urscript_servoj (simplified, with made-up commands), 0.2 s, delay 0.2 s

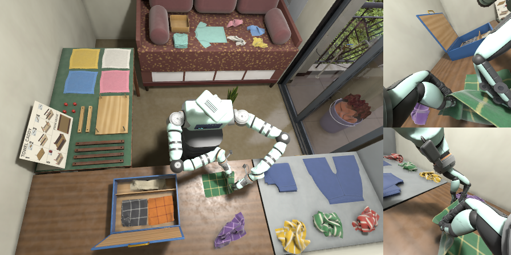R joints 93 25 -75 115 63 -91 142, 431 146 126, -3 45 -89, 99 14 3, 0, tips 10 36 103, 18 38 104, 3 44 106. L joints 91 78 -86 110 119 -31 6, 530 148 125, -9 -29 -95, -70 70 -14, 0, tips 11 -29 106, 17 -40 105, 4 -41 106. Torso joints 163. Base. Camera 790 -307 1580, -44 13 -89, 10 99 9
right: servoj([1.6162, 0.4313, -1.3081, 2.0021, 1.1054, -1.5954, 2.4728])
right: rq_move(255)
right: set_thumb([0.010, 0.036, 0.103])
right: set_index([0.018, 0.038, 0.104])
right: set_middle([0.003, 0.044, 0.106])
left: servoj([1.5929, 1.3562, -1.4970, 1.9121, 2.0765, -0.5494, 0.0985])
left: rq_move(255)
left: set_thumb([0.011, -0.029, 0.106])
left: set_index([0.017, -0.040, 0.105])
left: set_middle([0.004, -0.041, 0.106])
set_torso([0.163])
set_base([0.000, 0.000, 0.0000])

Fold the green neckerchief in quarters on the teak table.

right: servoj([1.6162, 0.4378, -1.3072, 2.0079, 1.1099, -1.5970, 2.4716])
right: set_thumb([0.014, 0.050, 0.097])
right: set_index([0.017, 0.032, 0.100])
right: set_middle([0.004, 0.037, 0.102])
left: servoj([1.5944, 1.3483, -1.4905, 1.9076, 2.0866, -0.5618, 0.0884])
left: set_thumb([0.015, -0.051, 0.098])
left: set_index([0.016, -0.028, 0.099])
left: set_middle([0.004, -0.034, 0.102])
set_base([0.000, 0.000, -0.0001])
